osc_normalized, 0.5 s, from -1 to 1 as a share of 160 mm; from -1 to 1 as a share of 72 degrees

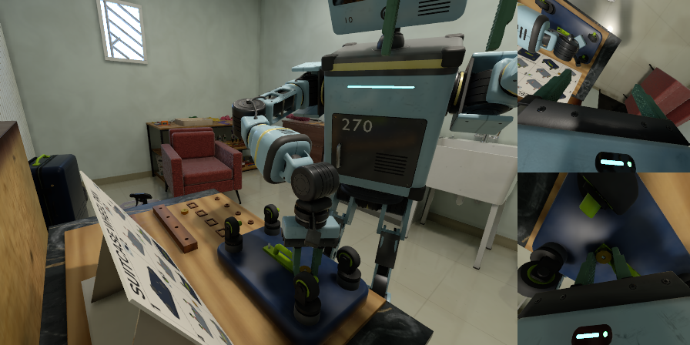R 496 -30 73, 0 0 -100, 61 -79 0, 31. L 485 117 512, 0 0 -100, 0 100 0, 110. Base. Camera 927 124 439, -79 -53 -31, -56 83 3

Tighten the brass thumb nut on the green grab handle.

[0.000, -0.001, 0.007, 0.002, 0.001, 0.827, 0.44, 0.000, 0.000, 0.000, 0.000, 0.000, 0.000, -1.00, 0.000, 0.000, 0.000]
